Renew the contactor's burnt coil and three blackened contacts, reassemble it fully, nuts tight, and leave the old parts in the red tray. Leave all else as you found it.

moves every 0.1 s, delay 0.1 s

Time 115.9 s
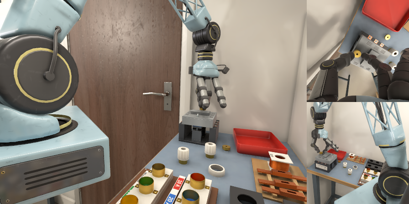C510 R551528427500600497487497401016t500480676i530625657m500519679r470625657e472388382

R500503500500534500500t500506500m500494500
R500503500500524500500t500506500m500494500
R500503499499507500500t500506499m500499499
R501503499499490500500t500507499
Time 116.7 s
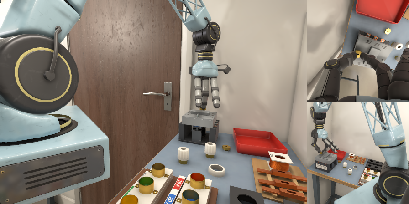C510 R551528428500600497498497400006t500486677i530625657m500516678r470625657e473388381

R499504497500458498500t500511495i500494505m500484494r500493506
R499503497502458495500t500512495i500491507m500482493r500493506
R499504498503458494500i500492507r500492506
R500504498503458494500i500492506r500492506
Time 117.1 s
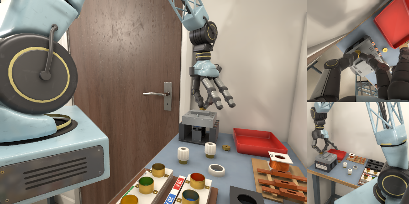C510 R551528427508600503561497421003t500488675i530616664m500514678r470616664e473385374

R501503499502459496500i500492506r500492506
R501503499501460499500i500492505r500492505
R502503499503463499500i500492505r500492505
R501504499506467498500i500493504r500492505
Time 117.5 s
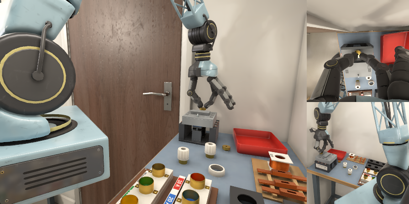C510 R551528427507599510591497459003t500488675i530607670m500514678r470607670e476383367

R501504499508470497500i500493504r500492504
R501504499507473498500t500506497i500499500m500487494r500499501
R502504500507477499500t500497499i500512492m500497498r500512492
R501503501505485499500t500489501i500516489m500506500r500516490
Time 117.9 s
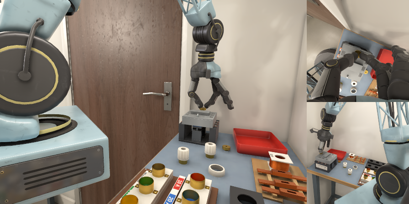C510 R551528427504597522600497496003t500488675i530605671m500514678r470605671e480383359

R500503501502493499500t500487501i500516489m500509501r500516489
Rt500486501i500513490m500510501r500513490
Rt500486502m500505500
Rt500489502
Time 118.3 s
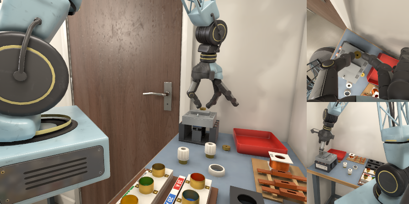C510 R551529427503597524600496502026t500474676i530624657m500523678r470623658e481383358

Rt500498501i500501499
R500500500500500500500t500502500
R500500501498507500500
R500499502495516501500
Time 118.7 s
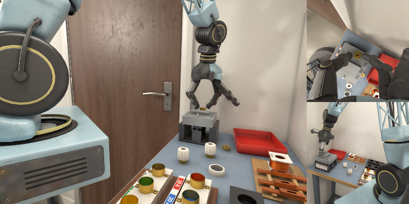C510 R551529427504597523600497498026t500473676i530625657m500523678r470624657e481383359

R499498502493523501500t500502500
R499498501492527502500
R500498501492529502500
R500499501494532502500
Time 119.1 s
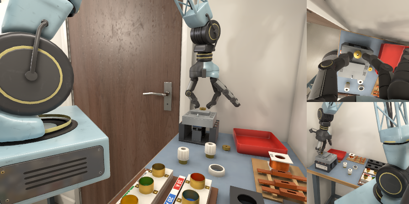C510 R551528427507599511592497461025t500475676i530625657m500523678r470624657e476383366

R499499501497535501500
R500498500498538501500
R501498501496540504500
R501499501496541506500
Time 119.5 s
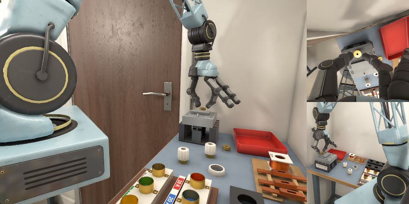C510 R551527427507600502558497418025t500475676i530625657m500523678r470624657e473385374

R501500501497542506500
R500500500498542504500t500504500m500497500
R500502500499542502500t500505500m500496500
R499503500500542500500t500505500m500496500
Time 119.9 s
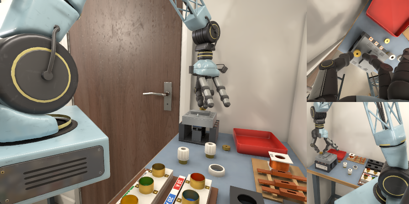C510 R551528428500600497499497400020t500478676i530625657m500521678r470624657e473388381

R499502500500543500500t500505500m500496500
R500502500500538500500t500505500m500496500
R501502500500529500500t500505500m500496500
Rt500505500m500496500
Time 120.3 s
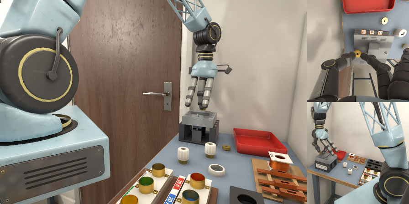C510 R551528428498600498444497417011t500482676i530625657m500517678r470624657e470389385

R500502498499495500500t500506500m500501500
R500502499499477500500
R501502498500464500500t500507499
R500503498500458500500t500507499
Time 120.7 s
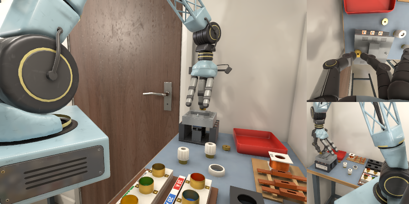C510 R551528428500600498477498403010t500485677i530625657m500518678r470624657e471388383

R499503498499456500500t500506497i500498501m500494498r500499501
R499503498499456499500t500509496i500495504m500487496r500495504
R499503498500456498500t500512494i500493506m500482493r500493506
R499503498502457495500i500492506r500493506
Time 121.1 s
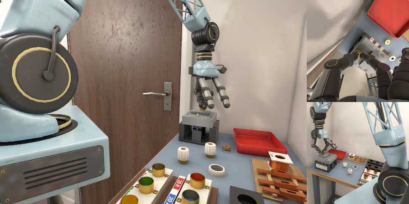C510 R551528428504600499539497408003t500489675i530619661m500515677r470619662e473387378

R499503498503457494500i500492506r500492506
R500503498504458495500i500492506r500492506
R501502499502459497500i500492505r500492506
R502502499502461498500i500492505r500492505
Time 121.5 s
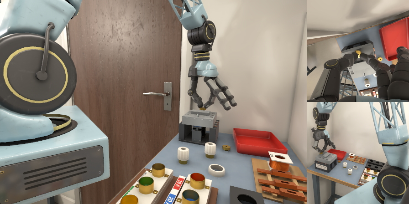C510 R551528427509599506580497440003t500488675i530611668m500515677r470612668e474384370

R502503499504465498500i500492505r500493504
R502503499506468498500i500492505r500496502
R502503500507471498500t500509496i500494503r500499501e514499477
R502503500508474498500t500503498i500504497m500492496r500506496
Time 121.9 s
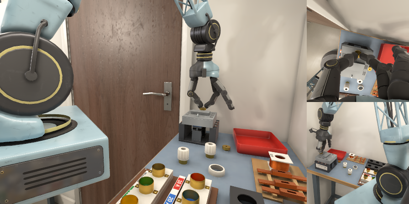C510 R551528427506598517598497482003t500488675i530601673m500515677r470605671e478383362

R502502501506481499500t500493500i500516490m500502499r500514490
R501502502501498499500t500487501i500517489m500508501r500517487
R499501503496514500500t500487501i500515489m500509501r500514489
R498500502493523501500t500487502i500511491
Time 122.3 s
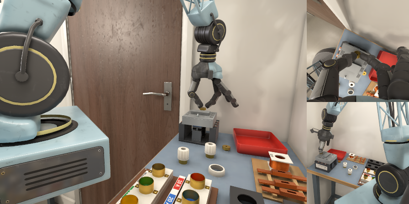C510 R551528427505598520599497487016t500481674i530618663m500520677r470621660e479383360

R499500502492527502500t500490502i500507494
R500499502493530502500t500497501
R499498501496533501500t500501500
R499498500498537500500
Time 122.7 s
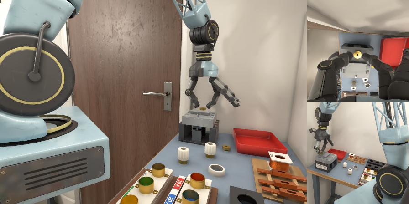C510 R551528428508599508584498446027t500473676i530624657m500523678r470624657e475384368

R500498500497539502500
R501498501495540505500
R501500501496542506500
R500501501497542506500t500501500
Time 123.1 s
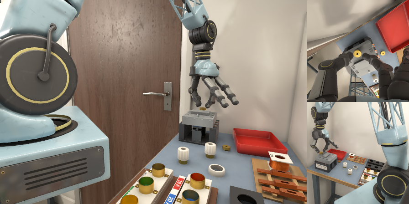C510 R551527427503600498531497405025t500475676i530625657m500523678r470624657e474386376

R500501500499542504500t500505500m500496500
R500502500500542501500
R500502500500542500500t500505500
R499502500500541500500t500505500m500496500
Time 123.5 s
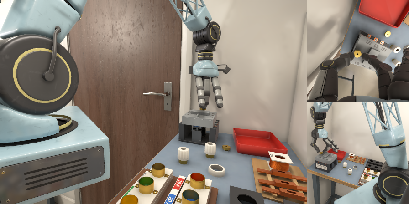C510 R551528427499600497477497403018t500479676i530625657m500520678r470624657e472388382

R500502500500535500500t500505500m500496500
R500502500500524500500t500499500m500496500
R500502499499506500500t500499500m500496500
R501502499499488500500t500501499m500501500
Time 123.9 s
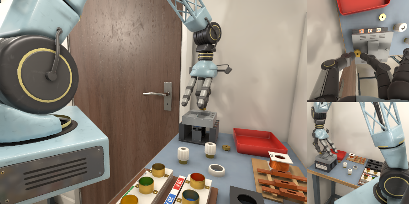C510 R551528428498600497445497417013t500480676i530625657m500516678r470624657e471389384

R501501499500472500500t500506498i500498502m500495498r500499501
R501501499500461500500i500495504m500494497r500495504
R501501499500456500500t500506499i500494505m500493498r500493506
R500502500500456500500t500505499i500493506m500494498r500492506
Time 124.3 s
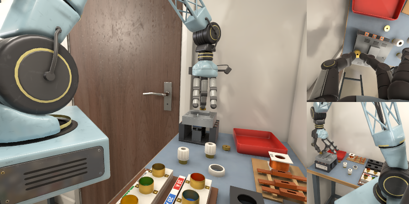C510 R551528428500600497499497400008t500483675i530620661m500514677r470619662e473388381

R500502499500456498500t500505499i500493505m500493498r500492506
R500502499501456496500t500506498i500492506m500491497r500492506
R500502499503457494500i500492505m500490497r500492505
R500502499504457494500t500506498i500492505m500489496r500492505
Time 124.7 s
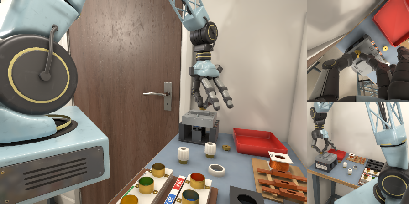C510 R551528427506600500551497414005t500486674i530612667m500514677r470611668e474386375

R500502499504458496500t500505498i500492505m500488495r500493504
R500502500502459498500t500505498i500493504m500488495r500492504
R501502500502462498500t500506498i500493504m500487494r500492504
R500502500505467498500i500493504m500486494r500493504
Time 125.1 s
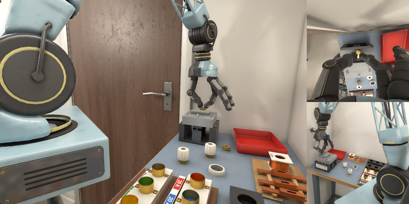C510 R551528427508599510592497462004t500487674i530602672m500513677r470600673e476384367

R500502500507470498500i500493504r500495503
R501502500508472498500t500504498i500499501m500488495r500501500
R501502501508474499500t500497500i500512493m500497498r500513493
R500502501505482499500t500490502i500517490m500506501r500521487
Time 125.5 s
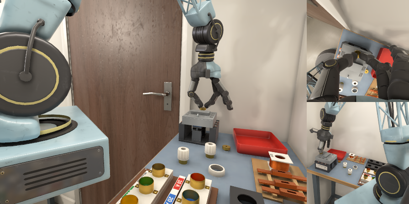C510 R552528427503597523600497498004t500486674i530604671m500513677r470605671e480383359

Rt500489502i500516490m500509501r500521486
R498502501501497500500t500488503i500515489m500510502r500514489
R499502501t500488503i500512491m500506501r500508493
Rt500495501m500502500
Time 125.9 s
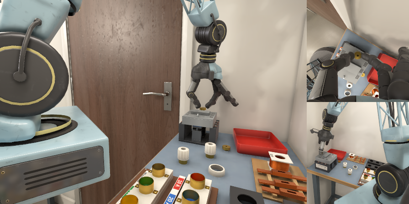C510 R551529427503597524600497502024t500475676i530621660m500522678r470620661e482383358

Rt500499500r500503497
Rt500502499
R500500499498506500500i500502498
R500499499496514500500r500503497
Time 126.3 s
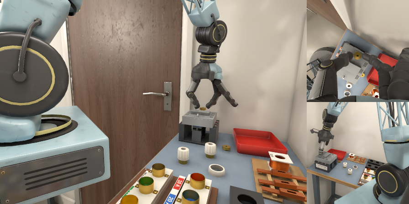C510 R551529427503597523600497499025t500475676i530623659m500522678r470619662e481383358

R499498501494521501500
R500498501492526501500r500503497
R500499502492528502500r500507494
R500499502494531502500
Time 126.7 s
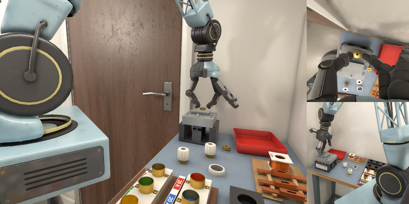C510 R551528427507599511593498464024t500475676i530623659m500522678r470618663e477383365

R500499500497535501500r500508493
R499498500498538501500r500503497
R499498501496540503500
R501498502495541505500
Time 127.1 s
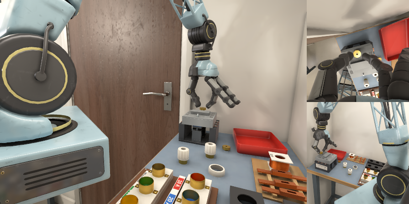C510 R551527427507600501554497416024t500475676i530623659m500522678r470624657e473385372

R501499501496542506500
R500500500498542505500
R500501500500542502500
R500502500500543501500t500502500i500502498m500498500
